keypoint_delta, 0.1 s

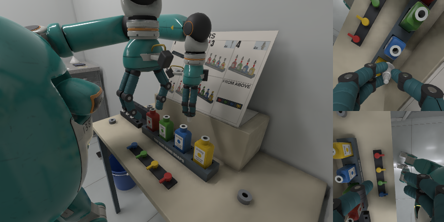R -45 152 326, -1 100 0, -77 -1 -63, 49, tips 0 -33 145, 12 32 147, -12 32 146. L 78 219 450, -1 100 0, 32 1 95, 3, tips 0 11 145, 12 -9 147, -12 -9 147. Base. Camera 427, 0 44 90, 100 0 0

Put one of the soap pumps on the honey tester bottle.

R500500500503500503496500497t500500500i500500500m500500500 L534508466501500494504500503t500495498i500504499m500503499 B500500500
